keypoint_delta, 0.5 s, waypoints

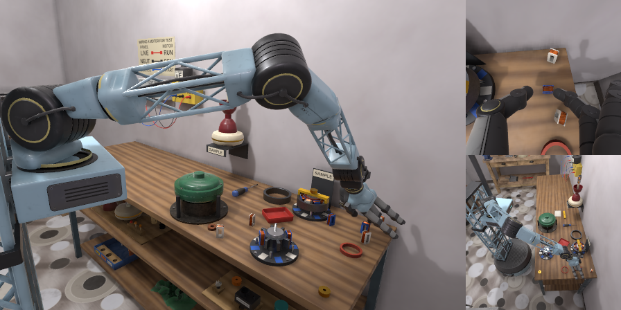R 496 507 941, 45 80 39, 65 0 -76, 38, tips 0 -32 176, 30 122 159, 0 29 178, -30 125 157. Base. Camera 583, 1 29 96, 100 -3 0

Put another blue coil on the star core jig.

R508503500502498500498498508t500500500i500503497m500501501r500499500 B500500501
